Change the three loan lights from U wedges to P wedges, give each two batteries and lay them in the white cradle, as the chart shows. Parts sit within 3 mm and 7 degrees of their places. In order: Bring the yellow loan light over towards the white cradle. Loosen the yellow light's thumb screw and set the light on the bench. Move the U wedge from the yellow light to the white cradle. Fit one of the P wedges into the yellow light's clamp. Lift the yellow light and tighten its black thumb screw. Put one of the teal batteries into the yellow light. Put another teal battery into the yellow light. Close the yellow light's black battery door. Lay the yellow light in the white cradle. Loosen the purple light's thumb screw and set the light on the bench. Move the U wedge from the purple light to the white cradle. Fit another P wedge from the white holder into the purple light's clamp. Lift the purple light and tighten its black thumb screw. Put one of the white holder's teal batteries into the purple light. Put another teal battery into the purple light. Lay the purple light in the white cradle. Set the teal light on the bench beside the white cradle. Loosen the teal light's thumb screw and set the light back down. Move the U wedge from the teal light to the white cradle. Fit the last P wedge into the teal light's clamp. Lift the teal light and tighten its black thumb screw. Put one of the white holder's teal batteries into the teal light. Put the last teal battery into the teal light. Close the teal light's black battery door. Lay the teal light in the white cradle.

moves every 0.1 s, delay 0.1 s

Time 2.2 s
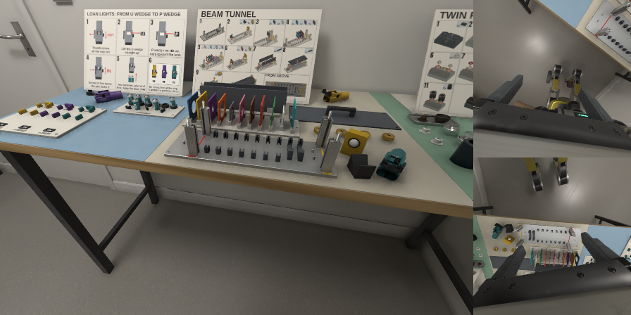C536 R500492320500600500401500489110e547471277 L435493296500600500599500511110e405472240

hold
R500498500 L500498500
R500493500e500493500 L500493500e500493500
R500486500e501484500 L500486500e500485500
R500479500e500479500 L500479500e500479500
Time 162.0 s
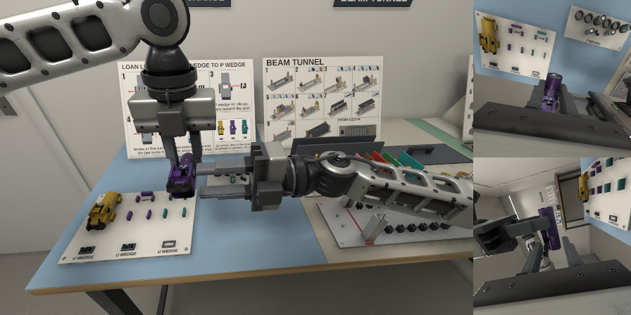C536 R484556309400500492500600500039e606556286 L478557319500600500600500508028e413518291

R498505513
R498502523
R500498521
R502494506
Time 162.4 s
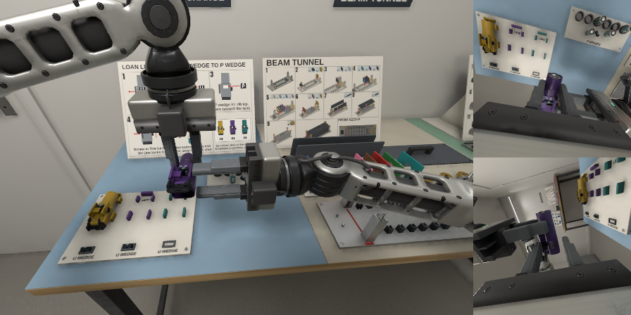C536 R483557312400500493501600499040e604557288 L478557319500600500600500508028e413518291

R502495488
R502499477
R501504482
R499505495
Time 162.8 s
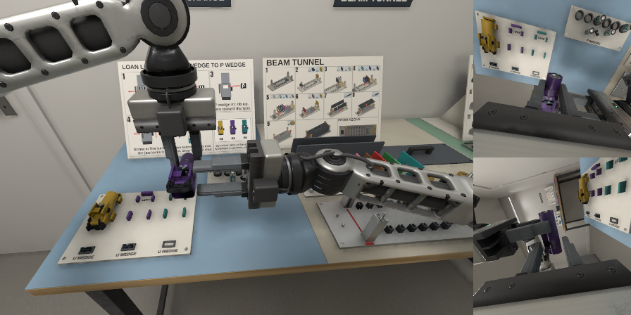C536 R483555309400501493501600499039e605556287 L478557319500600500600500508028e413518291

R497504512
R498501523
R500498522
R501495507
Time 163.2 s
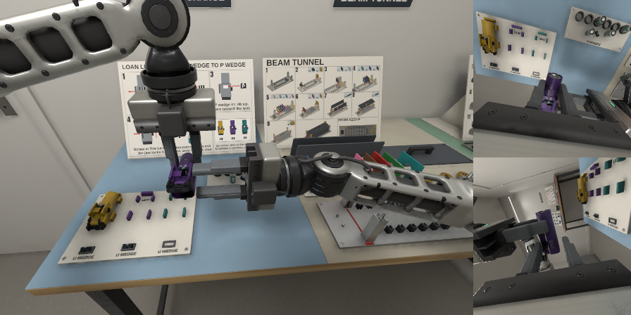C536 R483557314400501493501600499039e603557289 L478557319500600500600500508028e414518291

R502495488
R502499476
R501504481
R499506495
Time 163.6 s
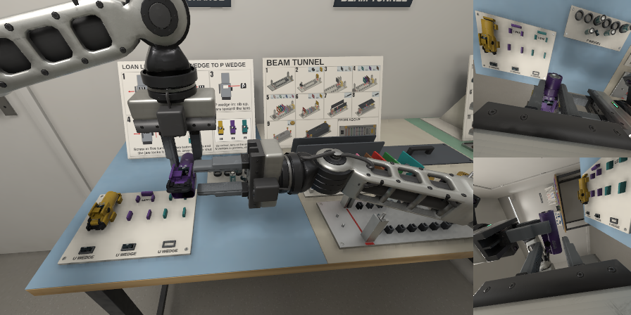C536 R483556308400501493501600499039e606556287 L478556319500600500600500508028e413518292

R498504513
R497501524
R499497522
R501495506
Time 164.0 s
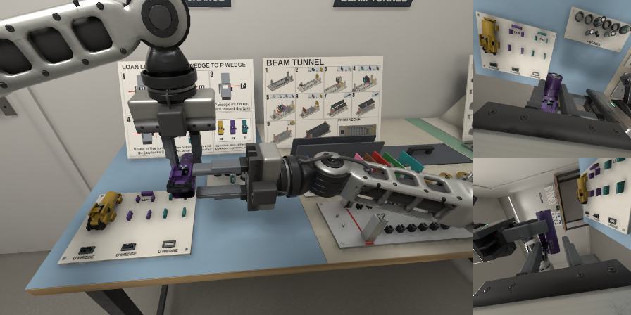C536 R483557312400500493501600499040e604557288 L478557319500600500600500508028e413518292

R503496487
R503499477
R501503482
R498505495
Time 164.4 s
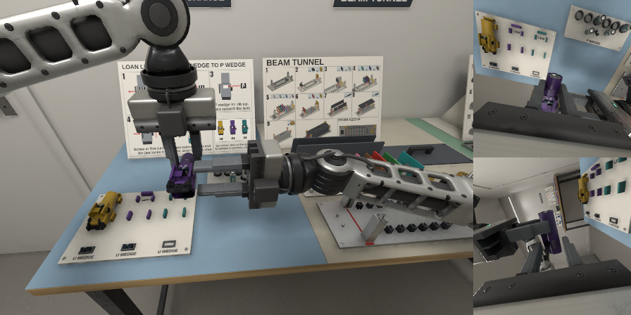C536 R483556309400501493501600499039e605556287 L478556319500600500600500508028e413518292

R497504512
R498501523
R500498522
R501495507
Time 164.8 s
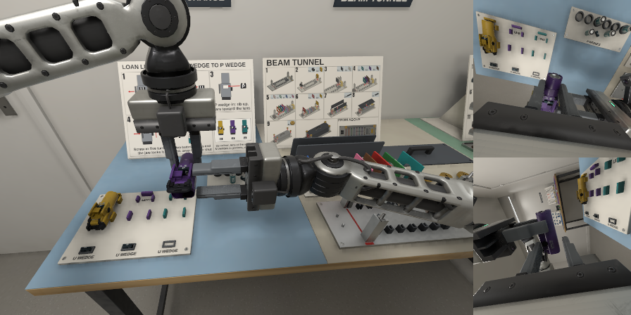C536 R483557314400500493501600499040e603557288 L478557319500600500600500508028e413518291

R502495488
R502499476
R501504481
R499506495
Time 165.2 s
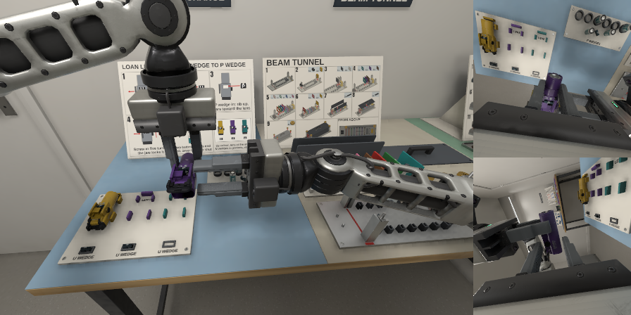C536 R483556308400501493501600499039e606556286 L478556319500600500600500508028e413518292

R497504513
R497500524
R500497522
R502495506
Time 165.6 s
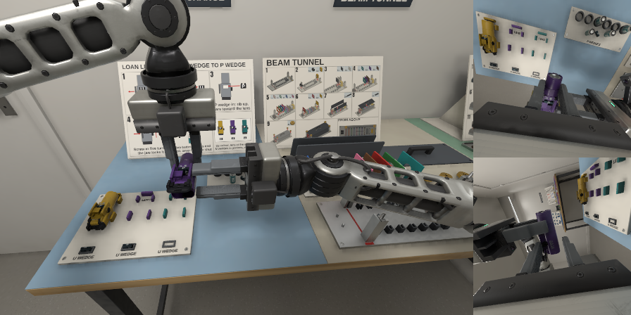C536 R483557312400501493501600499040e604557288 L478557319500600500600500508028e413518291

R502496487
R502500477
R501503482
R499505495
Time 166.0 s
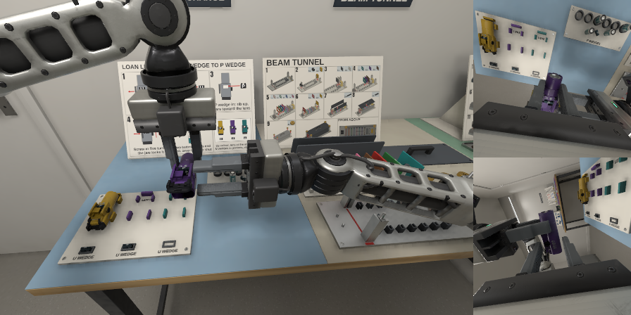C536 R483556309400501493501600499039e605556287 L478556319500600500600500508028e413518292

R497504512
R497501523
R500498522
R501495508
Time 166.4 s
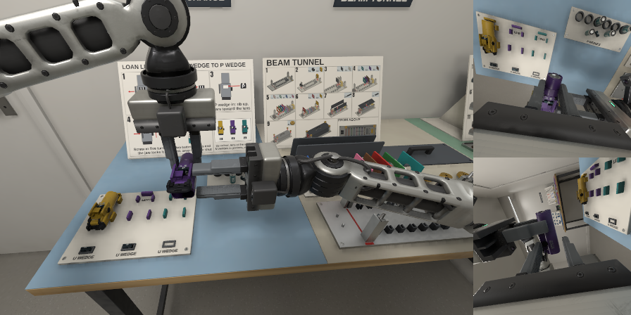C536 R483557312400501493501600499040e604558288 L478557319500600500600500508028e413518291

R501495501
hold
hold
R500499500
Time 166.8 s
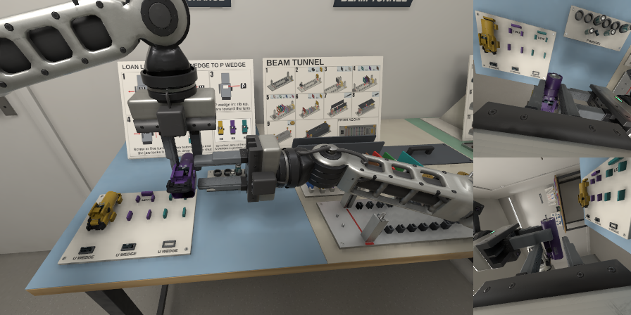C536 R483555315400501493501600499039e603557289 L478556319500600500600500508028e413518291

R500499497
R501500486500500501500
R502502477
R501504482
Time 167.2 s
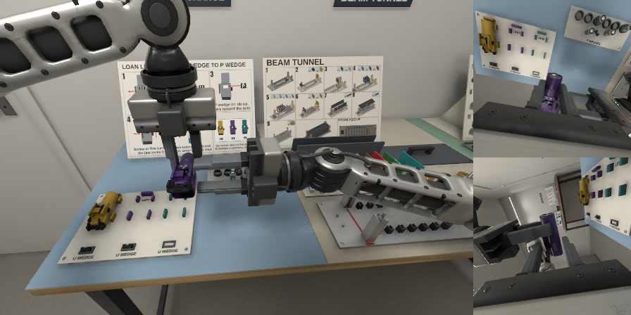C536 R483556309400500493500600499039e605557287 L478557319500600500600500508028e413518291

R499505495
R497505512e494501505
R497502523e491499509
R500498521
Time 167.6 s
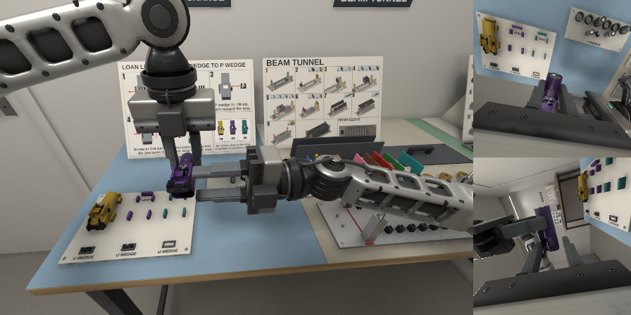C536 R483557312400500492500600499040e604558288 L478557320500600500600500508028e413518291

R502494507500500500500
R502495488
R502500477
R501504482
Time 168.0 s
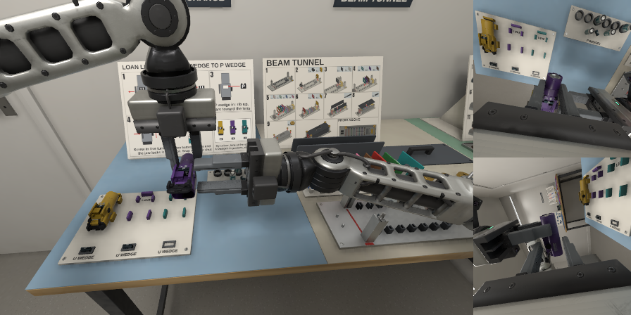C536 R483556309400500492500600499039e605557287 L478557319500600500600500508028e413518291

R499505494
R498504504
R499501508
R500497507
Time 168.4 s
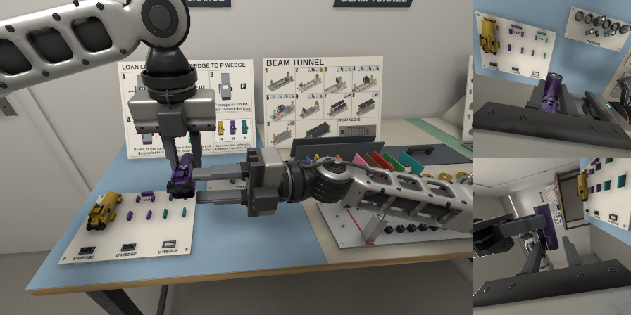C536 R483557309400499492499600500040e605558287 L478557320500600500600500508028e413518291

R501495504
R501495501
R501498500
hold
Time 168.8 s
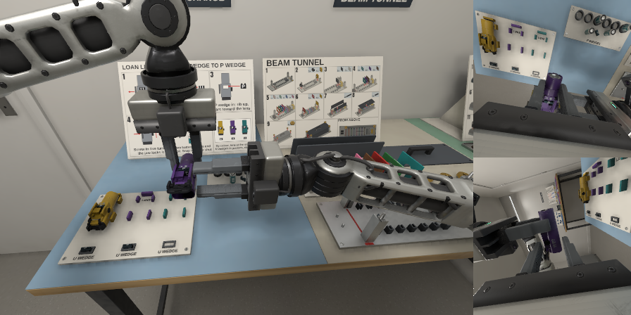C536 R483556310400500492500600499039e605557287 L478557319500600500600500508028e413518291

hold
R515500504501499499500 L496500499495495494500
R527501509503497498500 L492500499489489487500
R523507516512489490500 L488500499484485482500
R512513522522480482484 L486499499482482479500
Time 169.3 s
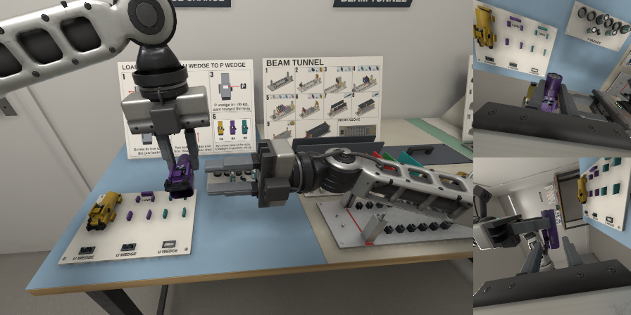C536 R489556312400501491501600501039e608555284 L476557319509599493598492516028e410520290

R505517527528475477500 L484499499481481477500
R503520528529473475500 L484498499480481477500
R503520528529473474500 L485497500480481477500
R504519529529473474500 L485496501481481477500
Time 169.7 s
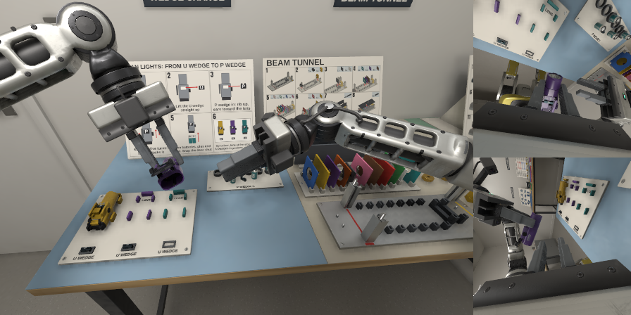C536 R493564324418544464525585547023e592542301 L470556318549583472581469550028e395534282

R504518531529473475500 L484496502481481477500
R504518532529473475500 L484495503481481477500
R505518534530474475500 L484495504480481477500
R505516535530474475500 L483495504480482477500e482517473
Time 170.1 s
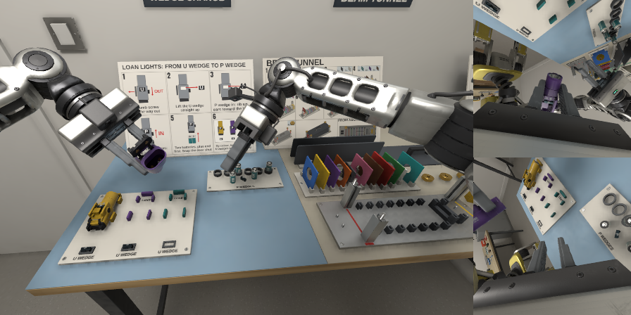C536 R495571337456583466523546586023e571530310 L463554320581552472550465579028e386544271

R505515535529474476500e457475504 L482495504481482477500e484519471
R504514533526475478500 L481494505481481477500e487527469
R503518523519483484500 L481494506480481478500e492532470
R501522512510491492500 L481495507481482478500e494530469
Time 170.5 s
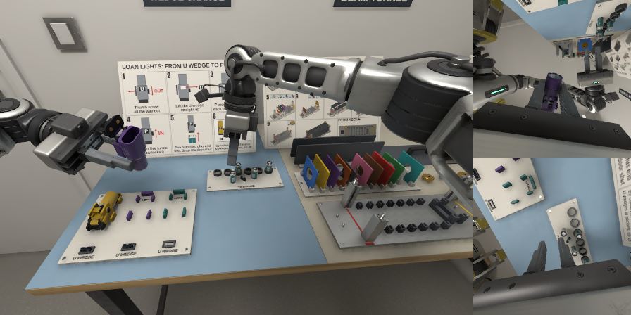C536 R497576350492599491500509600023e559523311 L456552321597519485520477595028e381551262

R500517504504496497500 L484496506485485482500e496523473
L487498504489489487500e498517479
L493498502494494493500
R500500500 L498500501498498497500
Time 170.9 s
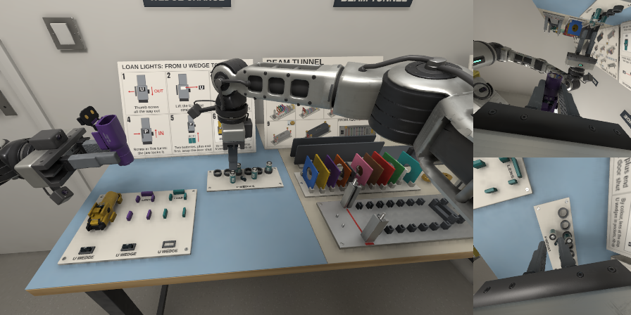C536 R497582353500600500492500600023e556524311 L448550324599490507493500600028e379561249

hold
hold
hold
R500511501
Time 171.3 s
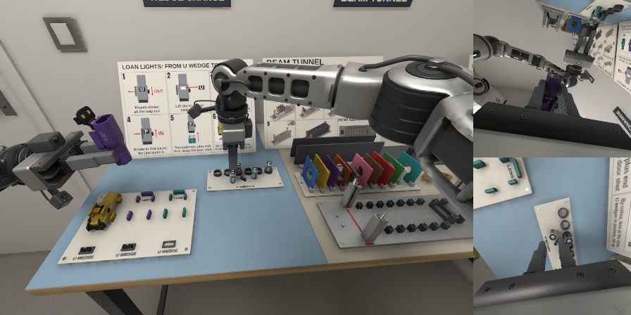C536 R497582353500600500492500600023e556524311 L448550324599489508492500600028e379562249

R500522502
R500524501
R500518501
R500509500
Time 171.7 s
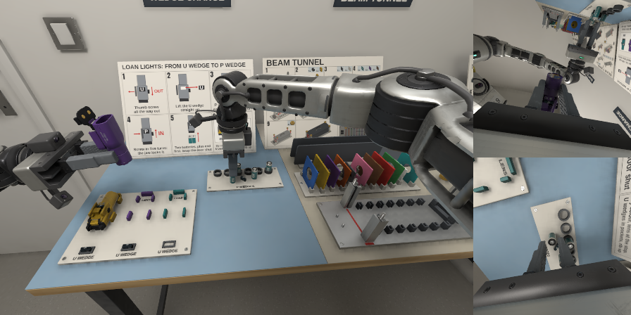C536 R497590354500600500492500600023e555528312 L448550324599489508492500600028e379562249

R500503500
hold
R500500500500500500490
hold
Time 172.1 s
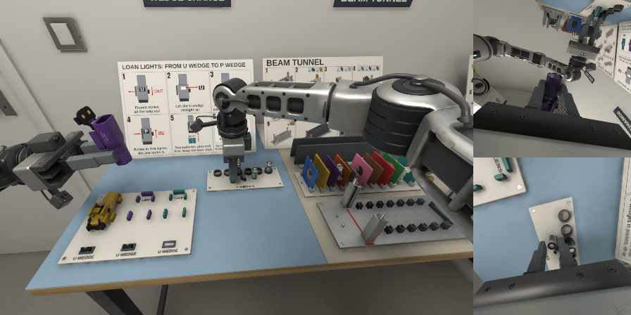C536 R497592354500600500492500600023e555529312 L448550324599489508492500600028e379562249

hold
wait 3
R500488500
R498477498500500501500
R488476487500500505500
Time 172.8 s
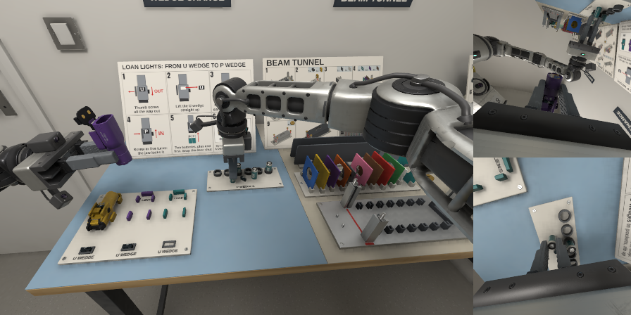C536 R497590354500600500492500600016e555528311 L448550324599489508492500600028e379562249

R477485475499500510500
R469494467499500513500
R466500464499500514500
R471502469499500512500
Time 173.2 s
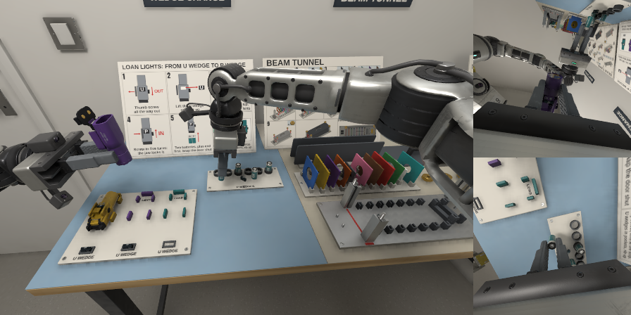C536 R489583345488599499492500600016e559525311 L448550324599489508492500600028e379562249

R479501478499500509500
R489501488499500505500
R496501495499500502500
hold
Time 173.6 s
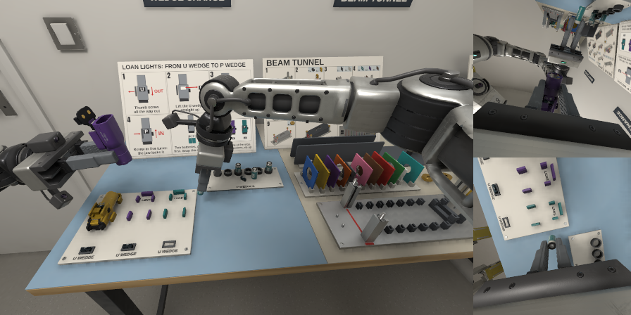C536 R479584335475597498492500600016e561528311 L448550324599489508492500600028e379562249

hold
R505509501499500508500
R509518502499500516500
R512521502499500518500
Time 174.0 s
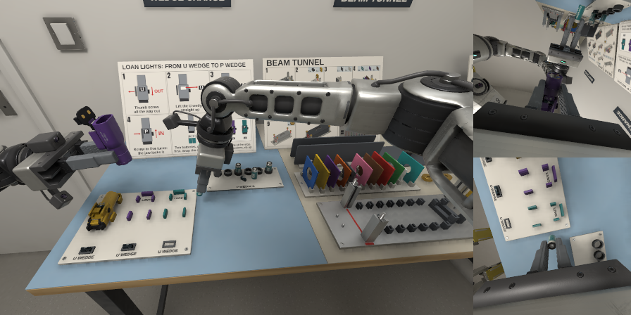C536 R481586335467594497492500600016e568532311 L448550324599489508492500600028e379562250

R510518501499500515500
R509514500
R509511500500500500500
R509509501501500492500
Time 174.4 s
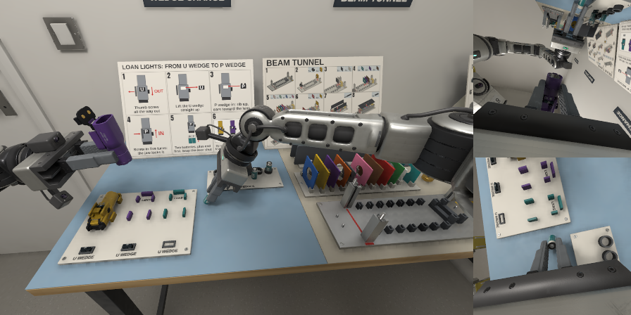C536 R484593335452587496492500600016e577539308 L448550324599489508492500600028e379562249

R510510501501500487500
R509511500501500482500 L500500500
R509511500501500479500
R507508500501500478500
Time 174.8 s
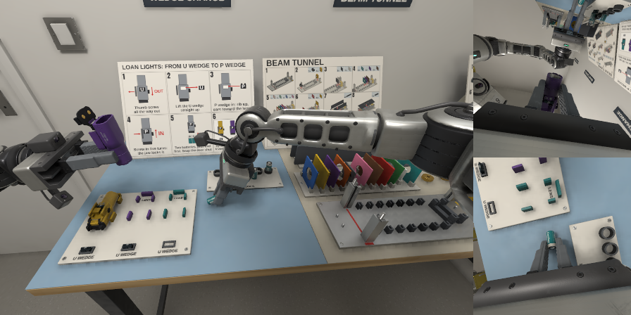C536 R488596336466594498492499600016e573536309 L448550324599489508492500600028e379562249

R506506501501500479500
R504504501501500483500
R502502500501500488506
R501502500501500493500
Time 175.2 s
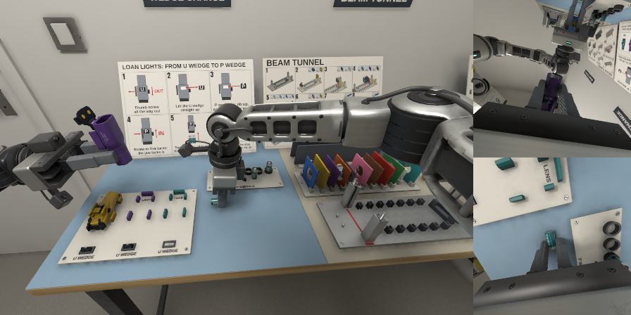C536 R491598336496600499492500600016e559531312 L448550324599489508492500600028e379562249

hold
hold
R498499500
R494499500
